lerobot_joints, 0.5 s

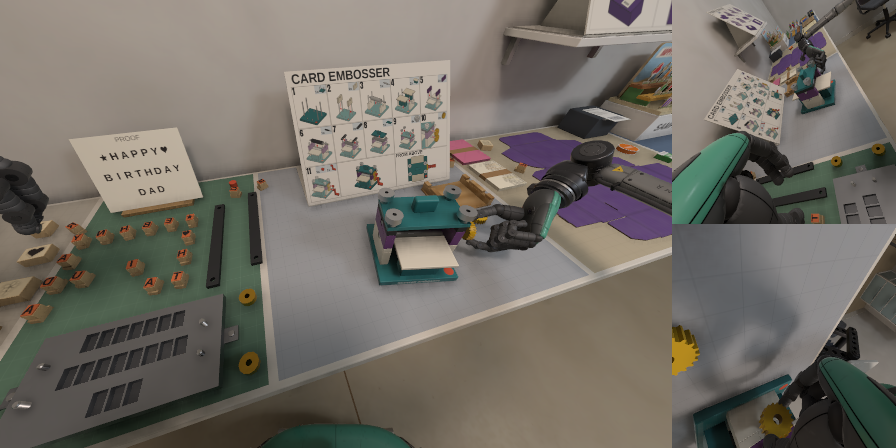R joints 83 65 -74 76 -42 103 -41, 491 -268 60, 8 98 -20, -79 -6 -61, 19, tips 15 21 125, 15 66 125, 6 45 63, -10 43 56, -22 41 51. L joints 147 110 -91 130 127 -87 -21, 329 303 243, 8 -12 -99, -58 80 -15, 33, tips 16 -23 124, 23 -71 126, 6 -70 125, -10 -40 66, -21 -39 60. Torso joints 150. Base. Head 0 32. Camera 198 0 388, 69 0 -72, 0 -100 0
{"right_j1.pos": 83.1, "right_j2.pos": 65.5, "right_j3.pos": -73.8, "right_j4.pos": 76.0, "right_j5.pos": -42.1, "right_j6.pos": 103.0, "right_j7.pos": -41.0, "right_grip.pos": 20, "right_thumb_x.pos": 15.3, "right_thumb_y.pos": 21.5, "right_thumb_z.pos": 124.5, "right_index_x.pos": 14.8, "right_index_y.pos": 66.1, "right_index_z.pos": 125.3, "right_middle_x.pos": 6.4, "right_middle_y.pos": 44.6, "right_middle_z.pos": 63.3, "right_ring_x.pos": -9.8, "right_ring_y.pos": 42.9, "right_ring_z.pos": 56.3, "right_little_x.pos": -21.6, "right_little_y.pos": 41.4, "right_little_z.pos": 51.2, "left_j1.pos": 146.9, "left_j2.pos": 109.9, "left_j3.pos": -90.5, "left_j4.pos": 130.2, "left_j5.pos": 126.9, "left_j6.pos": -87.2, "left_j7.pos": -21.0, "left_grip.pos": 34, "left_thumb_x.pos": 15.5, "left_thumb_y.pos": -22.8, "left_thumb_z.pos": 124.4, "left_index_x.pos": 23.4, "left_index_y.pos": -70.9, "left_index_z.pos": 125.7, "left_middle_x.pos": 6.3, "left_middle_y.pos": -70.3, "left_middle_z.pos": 125.3, "left_ring_x.pos": -9.9, "left_ring_y.pos": -40.2, "left_ring_z.pos": 65.8, "left_little_x.pos": -21.4, "left_little_y.pos": -39.2, "left_little_z.pos": 59.7, "t1.pos": 149.9, "forward.pos": 0.0, "left.pos": 0.0, "turn_left.pos": 0.0, "pan.pos": -0.1, "tilt.pos": 31.7}

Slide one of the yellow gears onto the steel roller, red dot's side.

{"right_j1.pos": 83.0, "right_j2.pos": 65.7, "right_j3.pos": -73.7, "right_j4.pos": 78.1, "right_j5.pos": -42.3, "right_j6.pos": 101.6, "right_j7.pos": -39.6, "right_grip.pos": 4, "right_thumb_x.pos": 15.4, "right_thumb_y.pos": 31.1, "right_thumb_z.pos": 122.7, "right_index_x.pos": 15.9, "right_index_y.pos": 56.5, "right_index_z.pos": 123.0, "right_middle_x.pos": 6.3, "right_middle_y.pos": 44.3, "right_middle_z.pos": 63.4, "right_ring_x.pos": -9.9, "right_ring_y.pos": 43.0, "right_ring_z.pos": 55.9, "right_little_x.pos": -21.2, "right_little_y.pos": 41.4, "right_little_z.pos": 51.3, "left_j1.pos": 146.9, "left_j2.pos": 109.9, "left_j3.pos": -90.5, "left_j4.pos": 130.2, "left_j5.pos": 126.9, "left_j6.pos": -87.2, "left_j7.pos": -21.0, "left_grip.pos": 34, "left_thumb_x.pos": 15.5, "left_thumb_y.pos": -22.8, "left_thumb_z.pos": 124.9, "left_index_x.pos": 24.2, "left_index_y.pos": -71.2, "left_index_z.pos": 125.9, "left_middle_x.pos": 5.5, "left_middle_y.pos": -70.3, "left_middle_z.pos": 125.6, "left_ring_x.pos": -9.9, "left_ring_y.pos": -39.8, "left_ring_z.pos": 66.1, "left_little_x.pos": -21.2, "left_little_y.pos": -39.2, "left_little_z.pos": 59.9, "t1.pos": 149.9, "forward.pos": -0.1, "left.pos": 0.2, "turn_left.pos": 0.0, "pan.pos": 0.0, "tilt.pos": 31.7}
